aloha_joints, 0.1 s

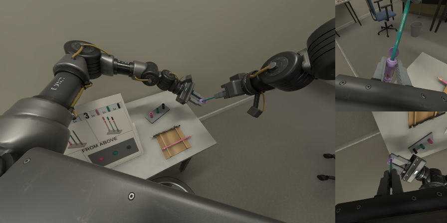R joints 106 35 -83 129 -71 -7 154, 498 -102 233, 41 42 -81, -57 81 13, 6. L joints 93 25 -113 97 -8 16 -122, 549 -48 131, 1 -88 -47, -92 18 -35, 23. Torso joints 610. Base. Head 14 52. Camera 123 19 549, 60 15 -78, 25 -97 0
[1.622, 0.437, -1.964, 1.686, -0.133, 0.285, -2.131, 0.21, 1.859, 0.612, -1.447, 2.249, -1.247, -0.114, 2.687, 0.06, 0.610, 0.000, 0.000, 0.000, 0.250, 0.901]

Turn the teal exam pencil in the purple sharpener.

[1.623, 0.436, -1.960, 1.689, -0.128, 0.286, -2.129, 0.00, 1.851, 0.609, -1.451, 2.246, -1.244, -0.123, 2.684, 0.19, 0.610, 0.000, 0.000, 0.000, 0.249, 0.901]
